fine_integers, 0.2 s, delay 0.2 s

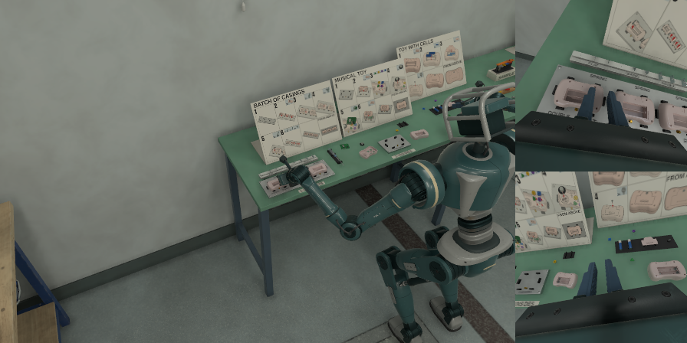R 473 -356 972, 82 13 -56, 15 -99 -1, 16. L 497 557 861, 71 2 -70, 4 -100 1, 22. Base. Camera -792 1158 2242, 68 -25 -68, -40 -92 -6
47310,-35604,97239,-26985,-1967,-14298,1603,49668,55735,86062,-28975,-633,-12079,2230,0,0,0

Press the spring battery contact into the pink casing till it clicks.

47330,-35587,97240,-26991,-1968,-14292,1603,49754,55356,85007,-29069,-664,-11984,2200,7,-17,1
